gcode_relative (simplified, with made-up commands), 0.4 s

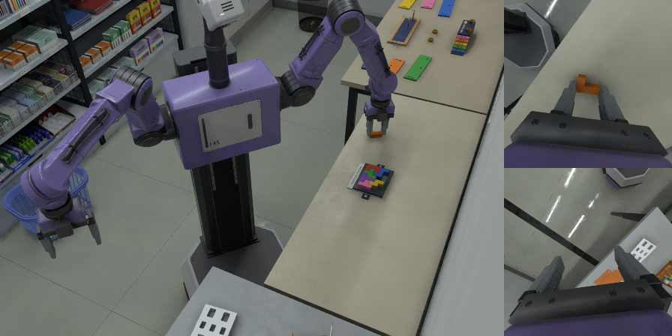R 471 -496 295, 0 0 -100, 0 100 0, 94. L 120 537 26, 0 0 -100, 26 97 0, 42. Base. Camera 1346 -319 1233, -70 21 -69, 34 94 -6

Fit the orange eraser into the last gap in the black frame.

T2 G91 G1 X15.9 Y-6.6 Z29.8 A0.0 B0.0 C5.4 S38.2
